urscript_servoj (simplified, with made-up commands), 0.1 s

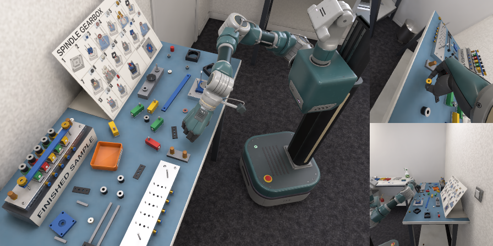R joints 116 0 -99 71 -89 60 -158, 593 203 43, 18 -16 -97, 65 76 -1, 5, tips 15 31 125, 16 59 126, 7 44 68, -10 41 61, -22 40 55. Torso joints 440. Base. Camera 734 801 915, -11 -60 -79, -98 17 0
servoj([2.0239, 0.0045, -1.7326, 1.2438, -1.5459, 1.0508, -2.7635])
rq_move(241)
set_thumb([0.015, 0.031, 0.125])
set_index([0.016, 0.059, 0.126])
set_middle([0.007, 0.044, 0.068])
set_ring([-0.010, 0.041, 0.061])
set_little([-0.022, 0.040, 0.055])
set_torso([0.440])
set_base([0.000, 0.000, 0.0000])

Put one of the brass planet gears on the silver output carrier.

servoj([1.9756, 0.0497, -1.6792, 1.2243, -1.4609, 1.0466, -2.6611])
rq_move(250)
set_thumb([0.015, 0.034, 0.124])
set_index([0.016, 0.057, 0.125])
set_middle([0.007, 0.044, 0.071])
set_ring([-0.010, 0.040, 0.063])
set_little([-0.021, 0.039, 0.056])
set_base([0.000, 0.000, -0.0001])
